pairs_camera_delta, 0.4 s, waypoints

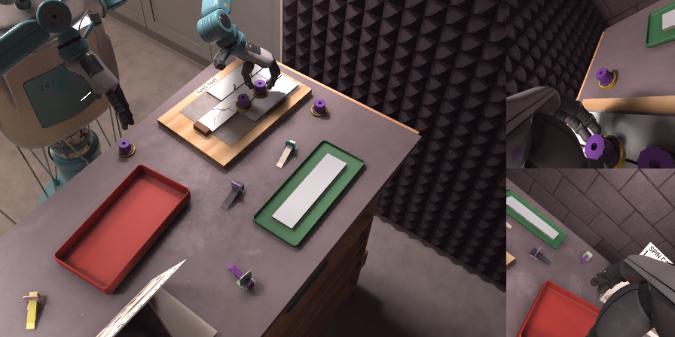R -309 -133 1236, 3 61 79, 69 56 -47, 96, tips 15 -12 123, 21 106 124, 4 106 125. L 19 -231 1533, 4 61 79, -99 12 -5, 32, tips 15 -23 124, 24 -70 125, 7 -71 125. Base. Camera 1130, -3 -62 -79

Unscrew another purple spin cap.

R: position x=+0 y=+0 z=+0 | L: position x=+0 y=+0 z=+0 rotation rx=+1.7 ry=+29.5 rz=+38.1 grip=+1 thumb thumb_x=+0 thumb_y=+0 thumb_z=+0 index index_x=+0 index_y=+0 index_z=+0 middle middle_x=+0 middle_y=+1 middle_z=+0
